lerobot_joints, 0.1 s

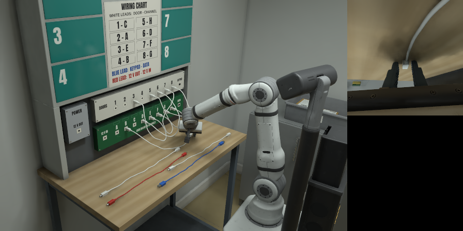R joints -2 6 121 -55 47 101, 526 -122 17, 31 -59 -74, 88 47 0, 25. Torso joints 289. Base. Camera -236 1134 774, 52 -75 -41, -81 -58 2
{"j1.pos": -1.6, "j2.pos": 5.7, "j3.pos": 121.1, "j4.pos": -55.4, "j5.pos": 47.1, "j6.pos": 100.9, "grip.pos": 23, "t1.pos": 289.1, "forward.pos": 0.0, "left.pos": 0.0, "turn_left.pos": 0.0}

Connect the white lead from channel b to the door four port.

{"j1.pos": -1.6, "j2.pos": 5.7, "j3.pos": 121.1, "j4.pos": -55.4, "j5.pos": 47.0, "j6.pos": 100.9, "grip.pos": 23, "t1.pos": 289.1, "forward.pos": -0.1, "left.pos": 0.0, "turn_left.pos": 0.0}
